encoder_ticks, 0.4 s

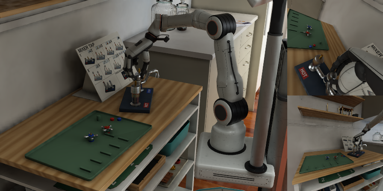R joints 42 10 95 14 83 -110, 532 -251 141, -2 1 -100, 84 53 -1, 21, tips 21 42 176, 34 86 178, 9 84 178, -14 57 88, -30 57 79. Torso joints 296. Base. Camera 106 1601 857, 19 -90 -40, -98 -21 1
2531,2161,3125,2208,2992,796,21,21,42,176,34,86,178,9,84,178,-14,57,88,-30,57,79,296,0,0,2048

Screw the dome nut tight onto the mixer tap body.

2487,2024,3282,2219,2672,1282,7,23,59,172,32,78,175,9,75,174,-14,59,82,-30,58,75,296,0,0,2048
